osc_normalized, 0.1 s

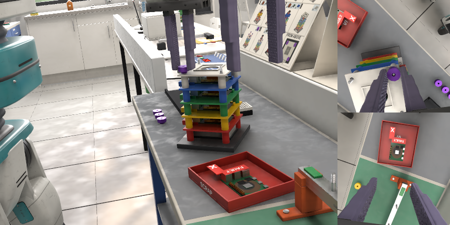R 601 -265 248, 0 0 -100, 91 42 0, 64. L 484 11 195, 0 0 -100, -91 42 0, 25. Base. Camera 510 -901 379, -7 95 -30, 99 4 -11

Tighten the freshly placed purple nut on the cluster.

[0.000, 0.000, 0.000, 0.000, 0.000, 0.000, 0.00, 0.000, 0.000, 0.000, 0.000, 0.000, -0.125, 0.68, 0.000, 0.000, 0.000]
